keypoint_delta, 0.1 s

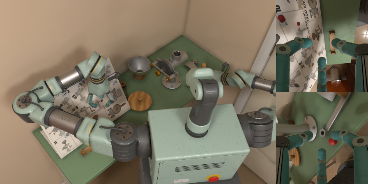R 335 1148 979, -56 65 52, 39 76 -52, 41, tips 0 -29 146, 25 14 146, -25 14 147. L -158 1017 742, 0 100 -1, 90 -1 -43, 45, tips 0 30 146, 26 -15 147, -26 -15 147. Base. Camera 1227, 0 79 62, 100 0 0

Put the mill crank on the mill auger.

R489524480493477504489479523t500501500i500500500m500500500 L500500500504500498496500502t500500500i500500500m501500500 B500500500
